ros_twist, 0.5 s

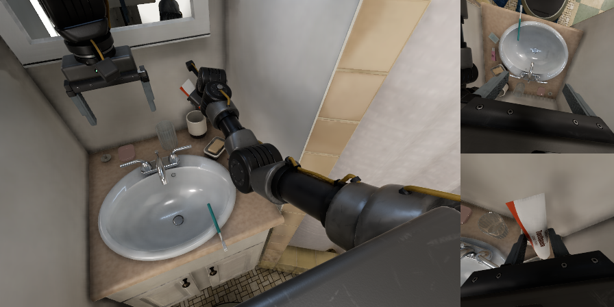R 830 -182 235, 68 8 -73, 44 -84 32, 44. L 552 42 452, 0 0 -100, 0 100 0, 110. Head -22 50. Camera 122 -29 758, 60 -24 -77, -37 -93 0

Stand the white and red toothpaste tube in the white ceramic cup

right_twist: {linear: {x: 0.094, y: 0.010, z: 0.032}, angular: {x: 0.52, y: -0.25, z: -0.43}}
right_gripper: {position: 0.037}
left_twist: {linear: {x: 0.000, y: 0.000, z: 0.000}, angular: {x: 0.00, y: 0.00, z: 0.00}}
left_gripper: {position: 0.110}
head: {pan: 0.00, tilt: 0.00}
